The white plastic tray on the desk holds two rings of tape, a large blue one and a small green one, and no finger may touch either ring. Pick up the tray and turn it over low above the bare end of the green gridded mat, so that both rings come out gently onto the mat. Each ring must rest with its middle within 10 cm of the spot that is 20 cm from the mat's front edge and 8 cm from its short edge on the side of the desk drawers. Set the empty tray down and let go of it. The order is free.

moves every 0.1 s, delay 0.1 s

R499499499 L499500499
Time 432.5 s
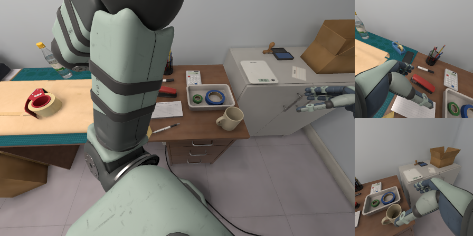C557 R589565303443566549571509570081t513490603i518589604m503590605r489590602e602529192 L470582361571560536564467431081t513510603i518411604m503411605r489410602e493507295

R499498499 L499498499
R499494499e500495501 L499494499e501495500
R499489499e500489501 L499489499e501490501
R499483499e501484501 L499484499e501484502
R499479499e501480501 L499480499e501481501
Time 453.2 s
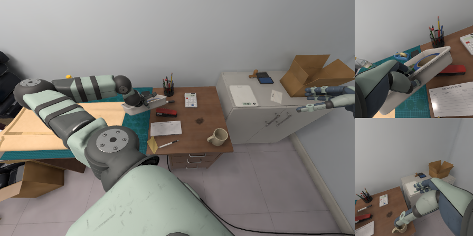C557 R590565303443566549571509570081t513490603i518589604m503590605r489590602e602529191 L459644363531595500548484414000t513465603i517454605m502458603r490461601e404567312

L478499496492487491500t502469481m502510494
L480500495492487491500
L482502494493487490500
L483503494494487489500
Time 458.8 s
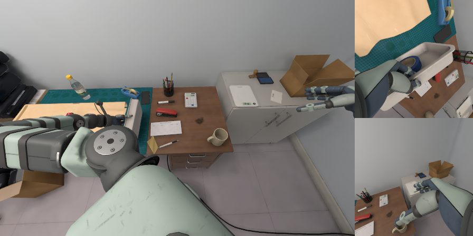C557 R590565304443566549571509570081t513490603i518589604m503590605r489590602e603528192 L436651351588519544527405487000t512465603i517455605m503457604r489459603e393565279

L500497499488500499500
L500497499491500499500
L500498499494500499500
L500498499497500500500m501509495
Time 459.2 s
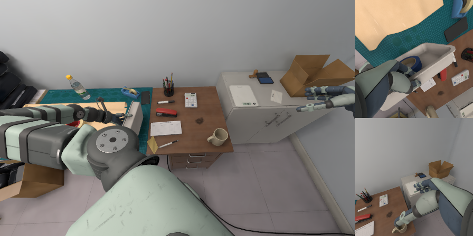C557 R590565304443566549571509570081t513490603i518589604m503590605r489590602e603528192 L436651350588525540525403505000t512465603i517456605m504457604r489459602e394561284

L500499498
L500499498500500500500i499523486m499507496
Lm497503499r501504498
L500498499m498505498
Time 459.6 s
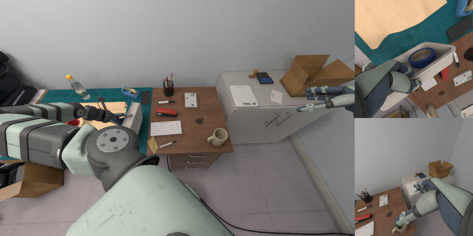C557 R590565304443566549571509570081t513490603i518589604m503590605r489590602e603529192 L436651350588526539525404508000t512466603i517456605m506457604r489459602e395561285

L500497499498500500500m500509495
L500496499496500500500
L500496499495500500500
L500496499494500500500i499523487m498507497
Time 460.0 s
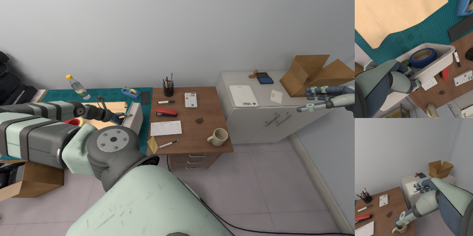C557 R590565304443566549571509570081t513490603i518589604m503590605r489590602e603529192 L436650350588527538525404511000t512466603i517456605m506457604r489459602e395560286

L500496498495500500500
L501496498496500499500m499508496
Li499523486m501511493
hold
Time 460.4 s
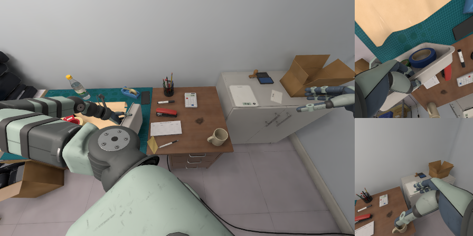C557 R590565304443566549571509570081t513490603i518589604m503590605r489590602e603529192 L436649350588530536525405518000t512465603i517456605m503457604r489459602e395559288

hold
L500500499502500500500
L500502499505500498500
L501504498508499496500
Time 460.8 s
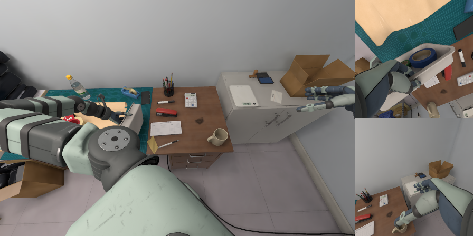C557 R590565304443566549571509570081t513490603i518589604m503590605r489590602e603529192 L436649350588530536524405519000t512466603i517456605m503458604r489459602e395559288

L501505498510498495500
L500507498511497492500
L500508498511496489500
L501507498508496487500
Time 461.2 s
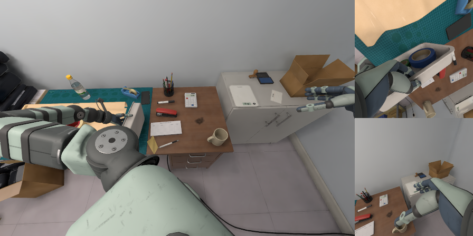C557 R590565304443566549571509570081t513490603i518589604m503590605r489590602e603529192 L437651351589519541518402507000t512466603i517456605m503458604r489459602e394565284

L500505498506496486500
L500504498504497486500
L500504498502497487500
L500503498501498489500
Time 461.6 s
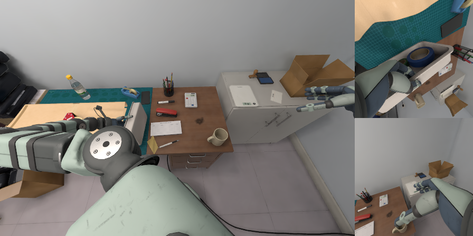C557 R590565304443566549571509570081t513490603i518589604m503590605r489590602e603529192 L437654351588494547495400497000t512466603i517456605m503458604r490459602e393576279

L500502499500498490500t504468481i499522487
L500502499500498490500
L500502498500498490500
L499501498500498490500
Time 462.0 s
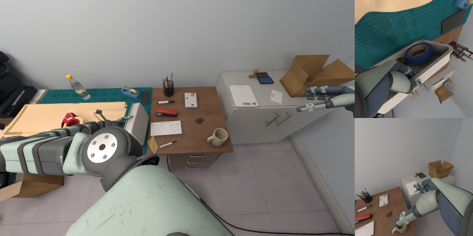C557 R590565304443566549571509570081t513490603i518589604m503590605r489590602e603528192 L437655351585482550481402496000t512466603i517456604m503458603r490460602e394584277

L499501498501498491500
L499502498501498491500
L498502499500498490500
L497501499500498490500
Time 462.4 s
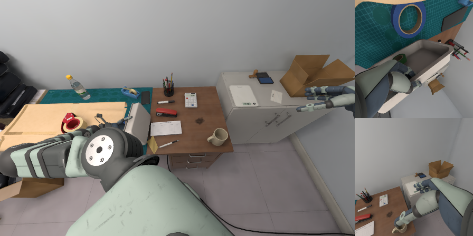C557 R590565304443566549571509570081t513490603i518589604m503590605r489590602e603529192 L436656350579469553466406495000t512466604i517456604m503458603r490460602e395592275

L496500498500498491500
L493499498500498490500
L490498498501498490500t505467480
L486496498501498489500
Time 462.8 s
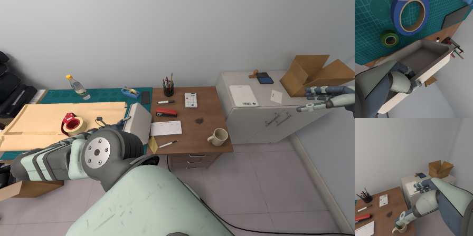C557 R590565304443566549571509570081t513490603i518589604m503590605r489590602e603528192 L435657350573459555454411495000t512466604i517456604m503458603r490460602e397599273

L482495498500497488500
L479493498500497488500
L479493497500498488500
L483494498501498491500
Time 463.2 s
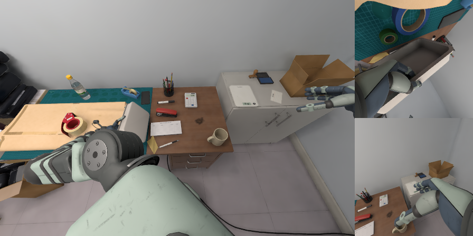C557 R590565304443566549571509570081t513490603i518589604m503590605r489590602e603529192 L427655350561446558439421492000t512466604i517457604m503458603r490460602e400605272

L488495498501499494500
L494497499500499496500
hold
hold
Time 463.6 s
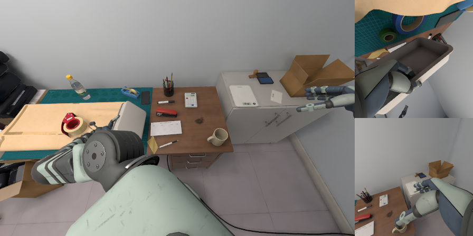C557 R590565304443566549571509570081t513490603i518589604m503590605r489590602e603529192 L421653350555441559432428491000t512466604i517457604m503458603r490460602e402608272

hold
L501497498501502502500
L501495499501503505500
L502493499500505508500
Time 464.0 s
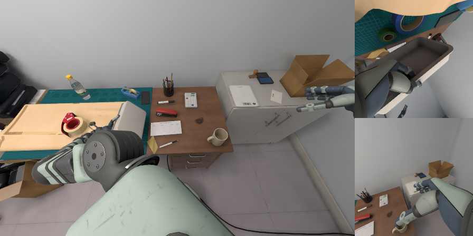C557 R590565304443566549571509570081t513490603i518589604m503590605r489590602e603529192 L421653350555441558432428491000t512466604i517457604m503458603r490460602e402608272

L503492499500507510500
L505491500501509513500i499521488
L506489500501510515500
L506488500502510515500
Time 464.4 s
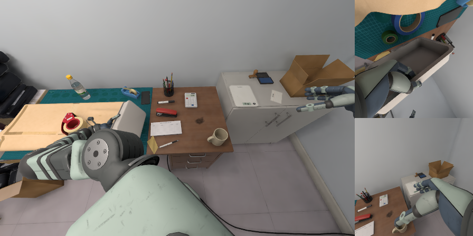C557 R590565304443566549571509570081t513490603i518589604m503590605r489590602e603529192 L422650350567448553440420496000t512466604i517457604m503458603r490460602e398599275

L507488500502510515500
L508489500502511515500
L508489500503511515500
L508489500504511515500
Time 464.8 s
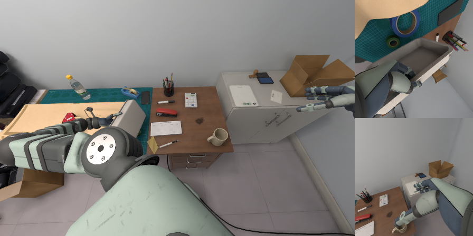C557 R590565304443566549571509570081t513490603i518589604m503590605r489590602e603529192 L426646350586467538463407502000t512466604i517457604m503458603r490460602e394584282

L508490501504511514500
L509490501505511514500
L510491500506511514500
L510491500507511513500
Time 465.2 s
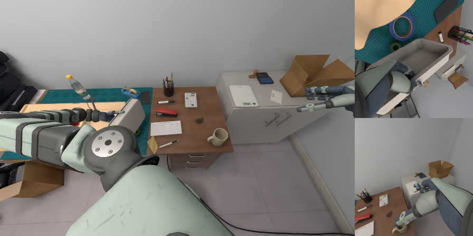C557 R590565304443566549571509570081t513490603i518589604m503590605r489590602e603529192 L430642351596485522485401500000t512466604i517456604m503458603r490460602e395570290

L510491500507511513500
L511491501508511513500
L511492501508511513500
L512492501508510513500
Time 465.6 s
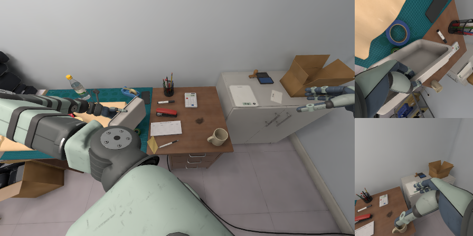C557 R590565304443566549571509570081t513490603i518589604m503590605r489590602e603529192 L434640351600504504504401490000t512466604i517456604m503458603r490460601e398558296

L512492501509510512500
L512493500510511512500
L513493500510511511500
L514493501511511511500
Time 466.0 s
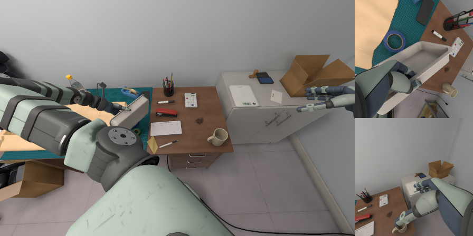C557 R590565304443566549571509570081t513490603i518589604m503590605r489590602e603529192 L439637351597523490520405475000t512466604i517456604m503458603r490460601e402548300

L515494502511511511500
L516495501511511511500
L516495501511510510500
L517495501512510509500
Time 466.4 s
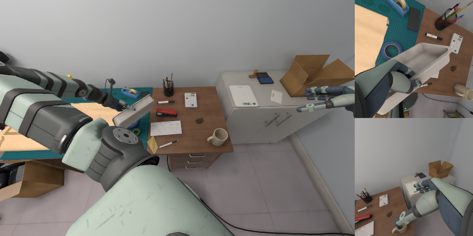C557 R590565304443566549571509570081t513490603i518589604m503590605r489590602e603529192 L445636352589541479529415456000t512466604i517456605m503458603r490460601e406542301

L518496501513511509500
L518497501513511509500e507491505
L519498501513511508500
L521499501514511508500
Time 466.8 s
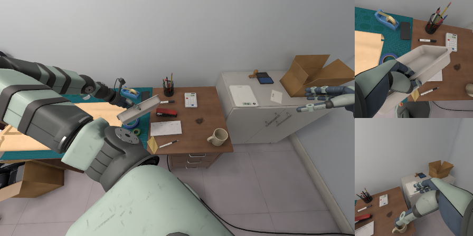C557 R590565304443566549571509570081t513490603i518589604m503590605r489590602e602529192 L453635353578556474531429437000t513466603i517456605m503458603r490461601e408538303

L522500500514510507500
L523500500514510507500
L524501500514511506500
L526503500515511506500
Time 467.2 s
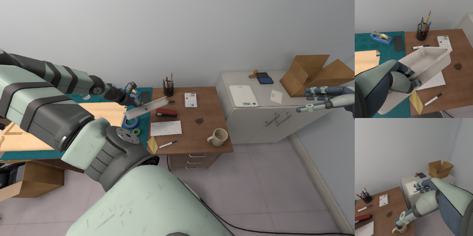C557 R590565304443566549571509570081t513490603i518589604m503590605r489590602e602529192 L460636353569568475527444421000t513466603i517455605m503458603r490461601e409537304

L527505500515510505500
L529507501515510505500
L531508501516510505500e503520519
L534510500516510505500e504526522
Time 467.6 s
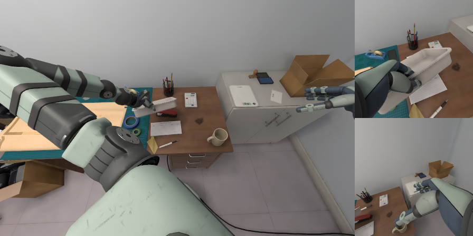C557 R590565304443566549571509570081t513490603i518589604m503590605r489590602e602529192 L471639354559578481517465408000t513465603i517455605m503458603r490461601e410543310

L536513499515510505500e504534524
L539516499516510504500t503468480r500501499e507544526
L542518499516510503500
L545521499516509503500
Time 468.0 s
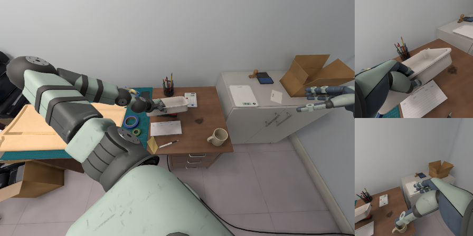C557 R590565304443566549571509570081t513490603i518589604m503590605r489590602e602528192 L488645355550586492501491400000t513465603i517455605m503458603r490461601e412557320

L547524499516508502500
L547526498515507501500
L547527498514506501500
L546529497513505501500
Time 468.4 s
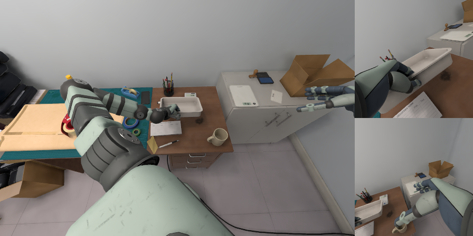C557 R589565303443566549571509570081t513490603i518589604m503590605r489590602e602528191 L508656355548588505489512401000t513465603i517455605m503458603r490460601e419583328

L545530496512504501500i499524486r500501500e539568495
L544530496511502500500
L543531496509501499500
L540532496508501499500
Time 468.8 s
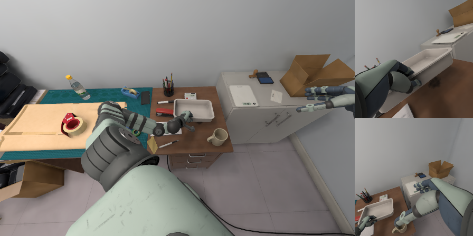C557 R589565303443566549571509570081t513490603i518589604m503590605r489590602e602528191 L527670354547587517483527405000t513465603i517455605m503458604r489460601e435611327

L533534497507501500500
L522531497e530525486
L512528498502500500500
L505523498
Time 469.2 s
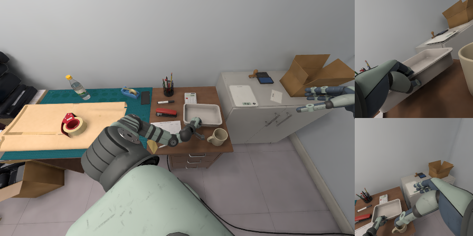C557 R589565303443566549571509570081t513490603i518589604m503590605r489590602e602528191 L541684353548585523482535408000t513465603i517455605m503458604r489460602e451626321

L502518499
L500513499t502468480
L500510499
L500506499501500500500
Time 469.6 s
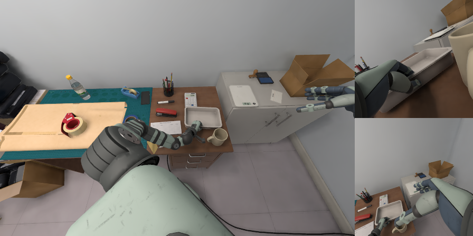C557 R589565303443566549571509570081t513490603i518589604m503590605r489590602e602528191 L543693353548585524482536408000t513465603i517455605m503458604r489460602e456629318

hold
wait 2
Lt501475487i499519490m501508495
Lt500491497i500507498m501503499r500501500
Lt500501500i500499500m501500500r500499500
